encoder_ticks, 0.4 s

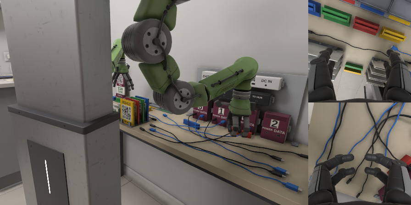R joints 34 -26 46 89 126 140 74, 348 -378 62, 1 -1 -100, 95 31 1, 22, tips 18 -19 131, 18 19 130, -18 19 131, -18 -19 130. L joints 17 40 -17 96 75 -165 150, 559 342 143, 2 1 -100, 1 -100 -1, 126, tips 18 74 147, 18 -74 147, -18 -74 147, -18 74 147. Torso joints 736. Base. Camera -404 -408 367, 85 45 -26, 47 -88 2
2437,1752,2576,3062,3487,3636,2892,22,18,-19,131,18,19,130,-18,19,131,-18,-19,130,2238,2509,1857,3142,2907,166,3750,126,18,74,147,18,-74,147,-18,-74,147,-18,74,147,736,0,0,2048

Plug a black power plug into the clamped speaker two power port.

2651,1756,2537,3081,3495,3611,2950,22,18,-19,131,18,19,130,-18,19,131,-18,-19,131,2238,2509,1857,3142,2906,167,3749,126,18,74,147,18,-74,147,-18,-74,147,-18,74,147,736,0,0,2048
